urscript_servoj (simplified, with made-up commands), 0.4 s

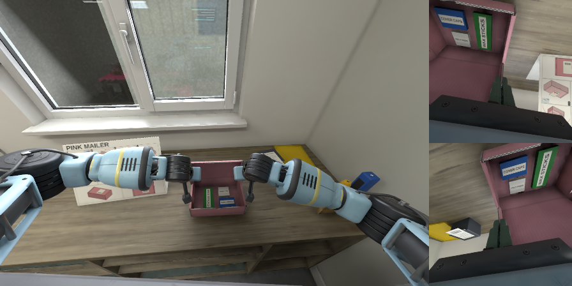R joints 68 31 -72 107 35 -83 64, 512 -109 176, 52 5 -85, -9 100 0, 2. L joints 90 33 -100 110 44 -75 87, 497 120 178, 51 1 -86, -1 100 1, 2. Torso joints 503. Base. Camera 117 3 679, 78 3 -63, 3 -100 0
right: servoj([1.1888, 0.5361, -1.2650, 1.8599, 0.6076, -1.4510, 1.1241])
right: rq_move(251)
left: servoj([1.5763, 0.5700, -1.7454, 1.9165, 0.7714, -1.3149, 1.5215])
left: rq_move(251)
set_torso([0.503])
set_base([0.000, 0.000, 0.0000])

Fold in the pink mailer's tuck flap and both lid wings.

right: servoj([1.1018, 0.5397, -1.3081, 1.9431, 0.3411, -1.4543, 1.3187])
right: rq_move(255)
left: servoj([1.4989, 0.5494, -1.7825, 1.9834, 0.5142, -1.4045, 1.7522])
left: rq_move(254)
set_base([0.000, 0.000, -0.0005])
